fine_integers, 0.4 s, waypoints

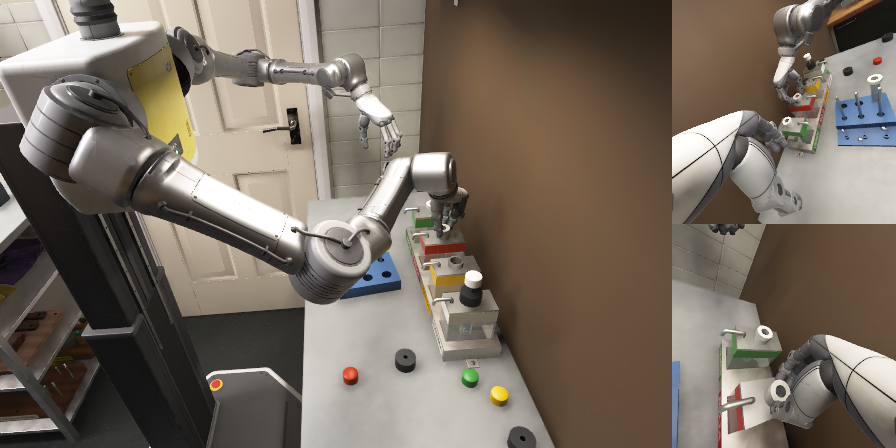R 686 74 999, -1 -1 -100, 64 77 -1, 25, tips 15 27 134, 25 69 135, 7 68 134, -12 46 60. L 549 344 1098, 0 0 -100, -70 71 0, 70, tips 12 -8 134, 25 -94 136, 7 -94 136, -12 -94 132. Base. Camera 431 -769 1615, -1 82 -57, 100 -3 -7
68559,7387,99903,-10760,-29508,222,2476,1477,2740,13397,2542,6918,13491,666,6755,13398,-1159,4636,6024,54949,34383,109848,-11968,29043,-14,6953,1159,-800,13417,2480,-9365,13570,651,-9381,13551,-1171,-9445,13153,0,0,0

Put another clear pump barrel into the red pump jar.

68588,7403,99763,-10632,-29548,247,2767,1449,2498,13345,2542,7018,13491,665,6857,13398,-1162,4641,6021,54975,34415,109834,-11968,29043,-5,6967,1176,-807,13420,2484,-9380,13570,649,-9397,13553,-1175,-9461,13154,-4,-6,0
